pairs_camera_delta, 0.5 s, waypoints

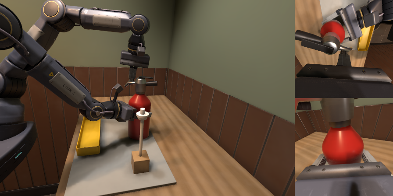R -28 54 703, 72 7 69, 65 29 -70, 93. L -68 -68 681, -19 89 41, -97 -11 -21, 0. Base. Camera 412, 6 -94 -33

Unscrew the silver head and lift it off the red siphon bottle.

R: position x=+0 y=+0 z=+0 rotation rx=+0.0 ry=+0.1 rz=+0.0 grip=-11 | L: position x=+70 y=+25 z=-65 rotation rx=-14.5 ry=+20.0 rz=-7.0 | base forward=+0 left=+0 turn_left=+0.0
